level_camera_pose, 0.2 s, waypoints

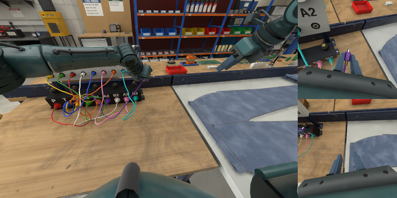R 305 155 394, -20 85 49, 92 -1 39, 32. L -22 254 485, 25 74 62, 93 0 -38, 18. Base. Camera 455, 0 63 77, 100 0 0
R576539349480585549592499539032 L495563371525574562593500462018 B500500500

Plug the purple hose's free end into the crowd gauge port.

L485559377508574566599500489000
